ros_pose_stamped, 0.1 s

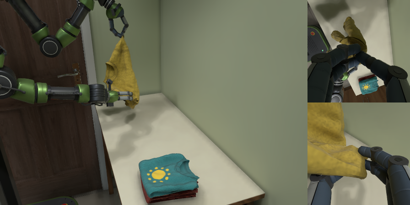R 586 -18 197, 90 35 -27, 44 -80 42, 0, tips 0 -4 141, 12 8 144, -12 7 144. L 601 158 482, 20 -1 -98, 91 -37 19, 0, tips 0 4 141, 12 -6 145, -12 -4 144. Base. Camera 353 -1122 649, 29 87 -40, 95 -32 -2
right_pose: {position: {x: 0.5862, y: -0.0185, z: 0.1969}, orientation: {x: 0.732, y: 0.317, z: 0.602, w: 0.024}}
right_gripper: {position: 0.0000}
right_thumb: {thumb_x: 0.0000, thumb_y: -0.0040, thumb_z: 0.1414}
right_index: {index_x: 0.0115, index_y: 0.0075, index_z: 0.1443}
right_middle: {middle_x: -0.0115, middle_y: 0.0065, middle_z: 0.1440}
left_pose: {position: {x: 0.6006, y: 0.1575, z: 0.4818}, orientation: {x: 0.824, y: 0.557, z: 0.083, w: 0.061}}
left_gripper: {position: 0.0000}
left_thumb: {thumb_x: 0.0000, thumb_y: 0.0038, thumb_z: 0.1413}
left_index: {index_x: 0.0115, index_y: -0.0055, index_z: 0.1448}
left_middle: {middle_x: -0.0115, middle_y: -0.0041, middle_z: 0.1444}
base: {forward: 0.0000, left: 0.0000, turn_left: 0.000}

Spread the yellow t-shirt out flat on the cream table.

right_pose: {position: {x: 0.5844, y: -0.0424, z: 0.2121}, orientation: {x: 0.724, y: 0.356, z: 0.589, w: 0.054}}
right_thumb: {thumb_x: 0.0000, thumb_y: 0.0103, thumb_z: 0.1333}
right_index: {index_x: 0.0115, index_y: -0.0059, index_z: 0.1381}
right_middle: {middle_x: -0.0115, middle_y: -0.0060, middle_z: 0.1379}
left_pose: {position: {x: 0.5975, y: 0.1603, z: 0.4672}, orientation: {x: 0.822, y: 0.560, z: 0.079, w: 0.070}}
left_thumb: {thumb_x: 0.0000, thumb_y: -0.0117, thumb_z: 0.1323}
left_index: {index_x: 0.0115, index_y: 0.0091, index_z: 0.1372}
left_middle: {middle_x: -0.0115, middle_y: 0.0090, middle_z: 0.1370}
base: {forward: -0.0002, left: -0.0001, turn_left: 0.000}
